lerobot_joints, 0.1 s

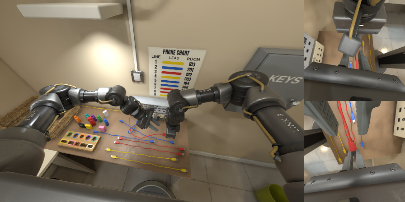R joints 90 7 -109 109 -71 -6 103, 422 -58 985, 0 0 -100, 100 -5 0, 10. L joints 75 33 -91 114 -45 0 60, 435 18 1044, -8 -69 -72, -97 21 -9, 25. Torso joints 873. Base. Camera 130 10 1571, 69 9 -72, 12 -99 0
{"right_j1.pos": 89.7, "right_j2.pos": 7.2, "right_j3.pos": -109.4, "right_j4.pos": 108.7, "right_j5.pos": -71.4, "right_j6.pos": -6.4, "right_j7.pos": 103.2, "right_grip.pos": 9, "left_j1.pos": 74.8, "left_j2.pos": 32.8, "left_j3.pos": -90.8, "left_j4.pos": 113.5, "left_j5.pos": -44.9, "left_j6.pos": 0.0, "left_j7.pos": 60.4, "left_grip.pos": 22, "t1.pos": 873.3, "forward.pos": 0.0, "left.pos": 0.0, "turn_left.pos": 0.0}

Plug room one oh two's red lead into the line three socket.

{"right_j1.pos": 89.8, "right_j2.pos": 7.3, "right_j3.pos": -109.3, "right_j4.pos": 108.7, "right_j5.pos": -71.4, "right_j6.pos": -6.3, "right_j7.pos": 103.2, "right_grip.pos": 0, "left_j1.pos": 68.8, "left_j2.pos": 31.9, "left_j3.pos": -89.8, "left_j4.pos": 113.1, "left_j5.pos": -39.9, "left_j6.pos": -4.4, "left_j7.pos": 63.6, "left_grip.pos": 22, "t1.pos": 873.6, "forward.pos": -0.1, "left.pos": 0.0, "turn_left.pos": 0.0}
